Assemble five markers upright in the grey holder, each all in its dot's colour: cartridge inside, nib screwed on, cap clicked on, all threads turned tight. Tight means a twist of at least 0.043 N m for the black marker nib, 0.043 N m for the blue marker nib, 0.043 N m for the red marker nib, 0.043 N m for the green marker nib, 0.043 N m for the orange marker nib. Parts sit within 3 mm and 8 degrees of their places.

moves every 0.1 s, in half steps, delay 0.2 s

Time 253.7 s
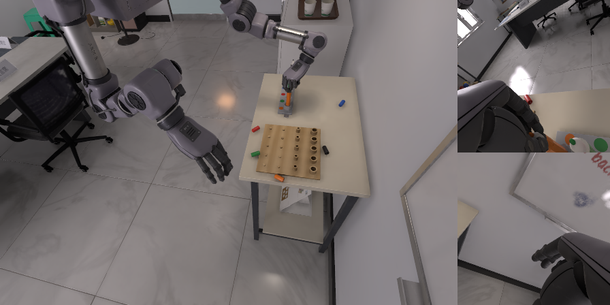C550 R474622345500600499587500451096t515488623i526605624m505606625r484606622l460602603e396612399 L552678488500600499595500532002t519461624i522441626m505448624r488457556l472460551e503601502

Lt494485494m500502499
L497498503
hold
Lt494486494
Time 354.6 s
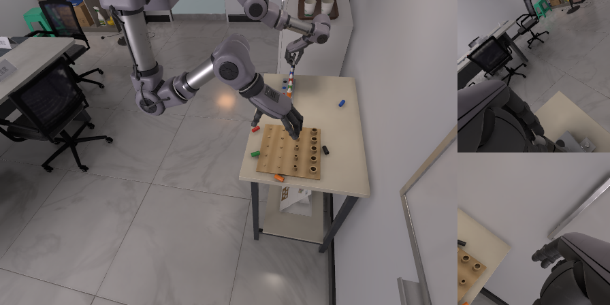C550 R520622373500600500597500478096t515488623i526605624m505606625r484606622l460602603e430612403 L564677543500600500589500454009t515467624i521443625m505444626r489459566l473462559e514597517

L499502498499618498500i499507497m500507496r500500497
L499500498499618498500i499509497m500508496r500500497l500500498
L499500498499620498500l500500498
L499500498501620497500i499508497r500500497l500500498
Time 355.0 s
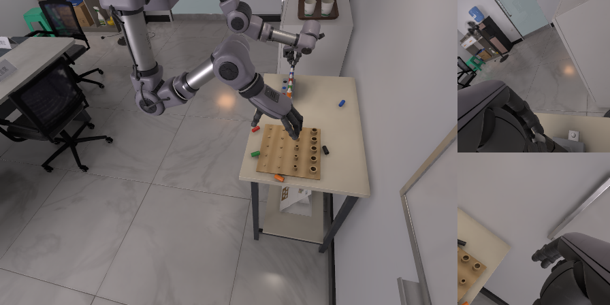C550 R519622373500600500597500478096t515488623i526605624m505606625r484606622l460602603e430612403 L564677542499600499538500408007t515464624i521442625m505443626r489459562l473462557e498606516

L497502499501620497500r500499497l500500498
L497502499499622498500
L497500499497620499500r500499497l500499498
L498500501497618499500
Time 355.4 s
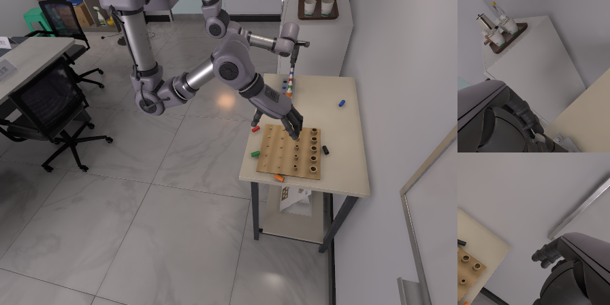C550 R519622373500600500597500478096t515488623i526605624m505606625r484606622l460602603e430612403 L564677542499600501444500417007t515465624i521443625m505444626r488459558l473462554e470612524

L498500501497618497500
L498502501497612497500r500499499l500499498
L498500501497606499500
L499500503497602499500
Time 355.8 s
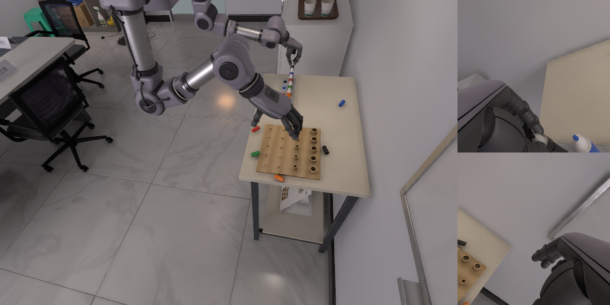C550 R519622373500600500597500478096t515488623i526605624m505606625r484606622l460602603e430612403 L563677542499600501401500485007t515465624i521443625m505444626r488458556l473461552e461609541

L499502503496600501500
L499500503496604501500
L498500501496604501500
L498502501496610501500
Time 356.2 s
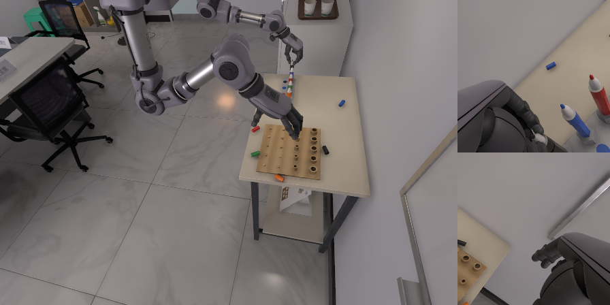C550 R520622373500600500597500478096t515488623i526605624m505606625r484606622l460602603e430612403 L563677542500600502417499556007t515465624i521443625m505444626r488457556l472460551e468602556

L501500502497616503500
L501500502497620503500
L500500500497620503500
L500500500499618503500
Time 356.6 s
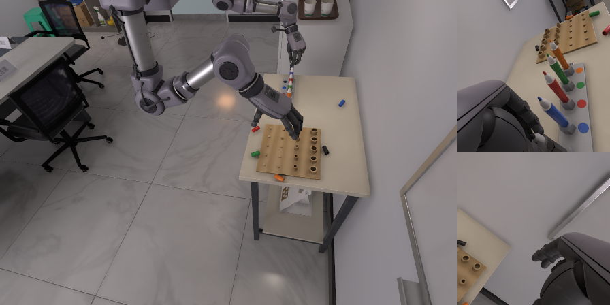C550 R519622373500600500597500478096t515488623i526605624m505606625r484606622l460602603e430612403 L563677543501600501474499597007t515465624i521443625m505444625r488457556l472460551e482599558

L500500500499616503500
L501500497500602504500
L499498498501580504500
L497498499501546504500
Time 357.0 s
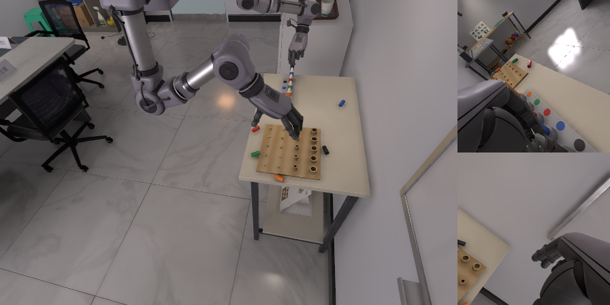C550 R520622373500600499597500478096t515488623i526605624m505606625r484606622l460602603e430612403 L564678543501600499561500580006t515465624i521443625m505444625r488457556l472460551e514593539

L498498501
hold
hold
hold
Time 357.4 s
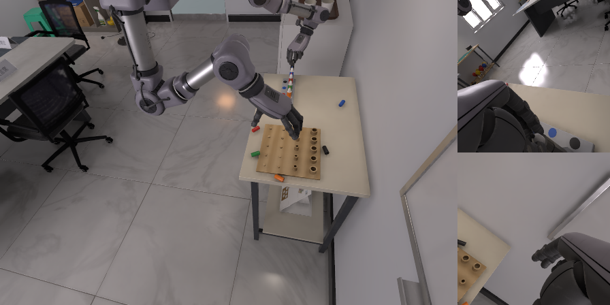C550 R520622373500600500597500478096t515488623i526605624m505606625r484606622l460602603e430612403 L564677543500600499575501566006t515465624i521443625m505444626r488457556l472460551e520589534

Lt500487496l500499500
L500500500502498499500t500494498i500503499m500504498
L500500500502494499500t501500500i500499500m500499500l500501500
L498500501500492500500t500501500l500501500
